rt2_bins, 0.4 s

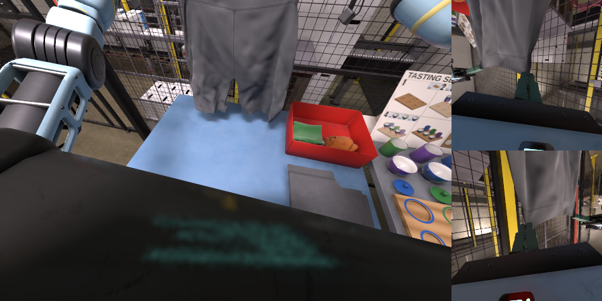R 729 -37 549, 65 68 -33, -75 65 -15, 3. L 728 319 547, 66 -69 -32, 75 63 19, 3. Base. Head 14 54. Camera 100 18 620, 56 14 -81, 25 -97 0

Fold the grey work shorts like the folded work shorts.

0 157 117 116 129 110 114 243 157 117 116 119 117 150 242 128 128 128 128 128
